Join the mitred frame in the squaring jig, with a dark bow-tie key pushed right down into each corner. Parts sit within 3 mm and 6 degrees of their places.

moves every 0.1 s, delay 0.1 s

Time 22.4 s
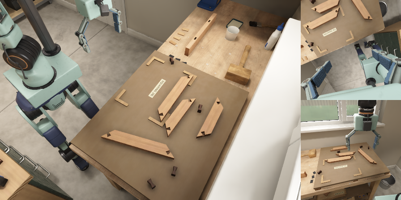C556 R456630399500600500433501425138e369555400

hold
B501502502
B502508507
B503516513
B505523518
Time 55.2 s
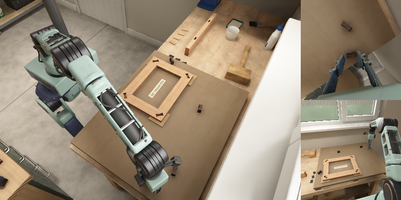C556 R501699289500600500557500418038e445606352

hold
hold
hold
hold
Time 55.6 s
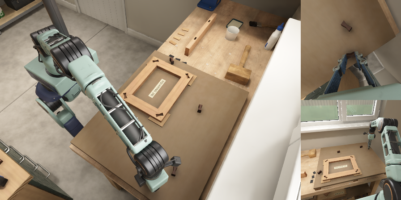C556 R501699289500600500557500418031e445606352

hold
R500490500
R500478501
R498466508500502500500
R495462518500503500500
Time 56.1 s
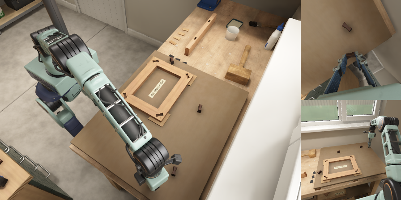C556 R501690290500600500556500417031e444602354

R489470536500505501500
R484484552500506501500e486450538
R481494559500506500500e484453541
R481498560501506500500
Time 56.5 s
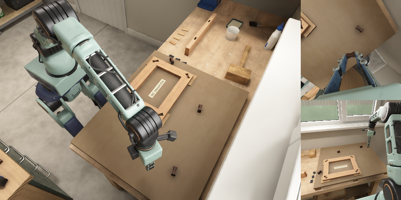C556 R495682310501600499549498413031e437581370

R481501559501506501500
R481501559501506501500
R481500560501506501500
R481499559502506501500
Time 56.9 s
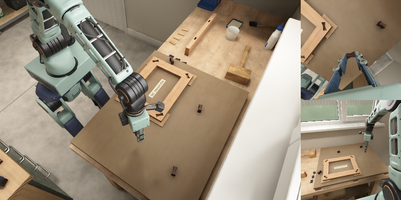C556 R486682336501600498540498408031e429567386

R482500560502506501500
R482500559501506501500
R482500559501506501500
R481500558501506500500
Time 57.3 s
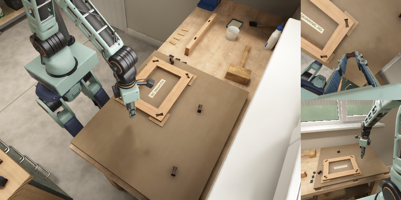C556 R478682362500600499531499405031e419560400

R482503556501506500500
R484506552501506501500
R488513541501505501500
R491518530501504500500
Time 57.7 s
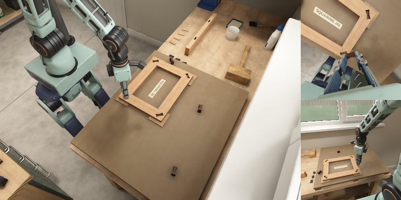C556 R471685384500600499523499403031e410557409

R495519517501503500500
R498515507
R500509501
hold
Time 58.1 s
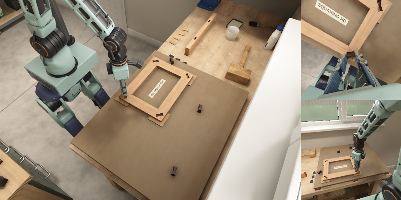C556 R469692389500600500520500402031e413557408

R500500500
hold
hold
R500502500500501500500
R499504501
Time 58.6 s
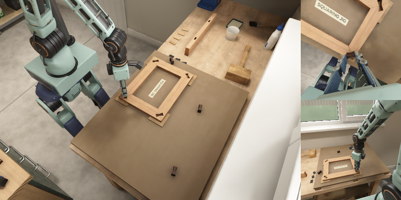C556 R469692389500600500520500402031e414558408

R499505501
R500505500
R501506500
R500506500
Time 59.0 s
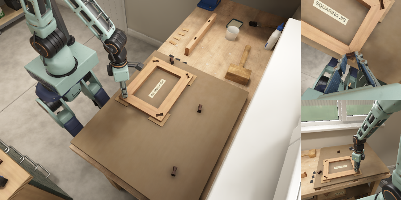C556 R469694389500600500519500402031e415558407

R500505500
R500507500
R500509500
R500511499
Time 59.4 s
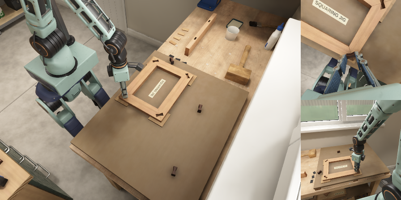C556 R469695389500600499520499402031e416558407

R500510500
R500510500
hold
hold
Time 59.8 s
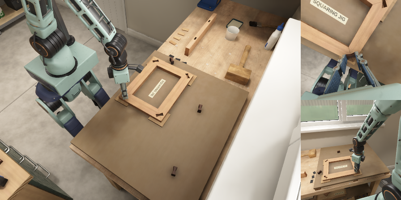C556 R469697389500600500519500402031e418559406

hold
R500503500500500500512
R500502500
R500500500
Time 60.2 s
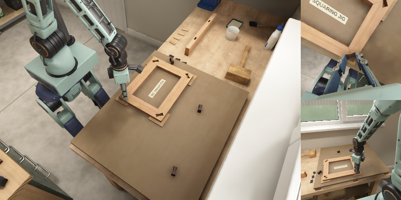C556 R469698389500600500520500402042e418559406

R500497500
R500495500
R500493500500500500504
R500487500
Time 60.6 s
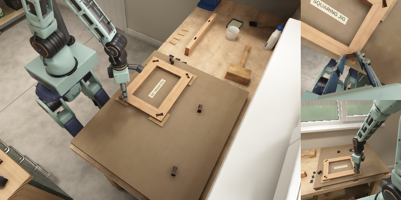C556 R469696389500600500520500402047e416558407

R502481497500501500500
R510478485500504500500
R517479471500506500500
R524486459501507500500
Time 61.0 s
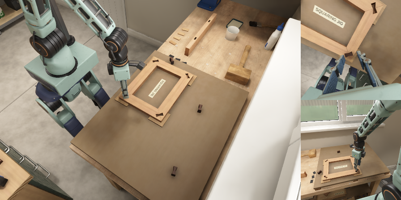C556 R473687383501600500515499401047e414558407

R528494453500508501500
R530499451500508501500
R530500450500508500500
R529501450499508499500
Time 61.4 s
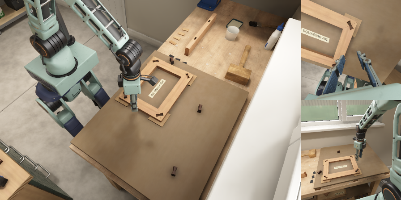C556 R486685362499600501503501400047e426563396

R530501449499508499500
R531501450499508499500
R530501451499508499500
R529500451499508499500
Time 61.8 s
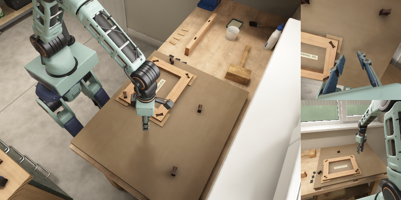C556 R499685340500600501490501400047e438573384

R530500450499508500500
R530501451499508500500
R530501452499508499500
R529502453499508499500
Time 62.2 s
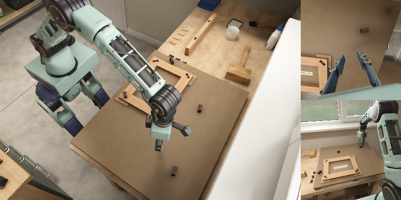C556 R512685318499600501478500402047e450589372

R527504456499507499500
R522509464499506499500
R516512474499505499500
R510513484499504499500
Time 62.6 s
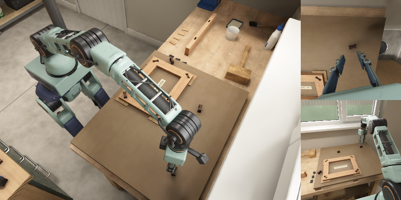C556 R521689302499600501469500405047e458612361

R506512493
R502507497499501499500
R501502499
hold
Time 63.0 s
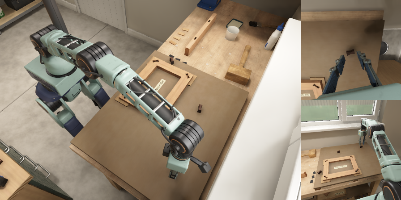C556 R523692300500600500467500406047e458616359

hold
R501507500
R502514501
R502516501
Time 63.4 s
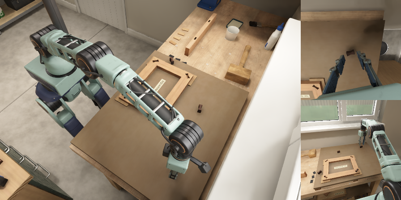C556 R523695301500600500467500406047e459617359

R501512500
R500506500
R500502500
hold
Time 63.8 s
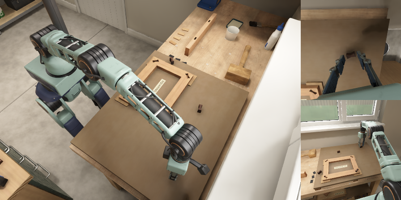C556 R523699301500600500467500406047e459618359

R500500500500500500472
hold
hold
hold
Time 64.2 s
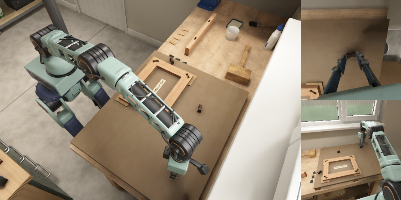C556 R524699301500600500467500406031e459618359

hold
hold
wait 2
R500490500
R500478501
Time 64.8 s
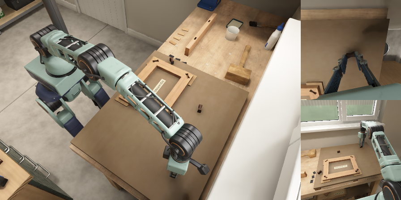C556 R523698301500600500467500406031e459617359

R499466507500505500500
R497461517500512500500
R494470533500517500500
R490484546500521500500
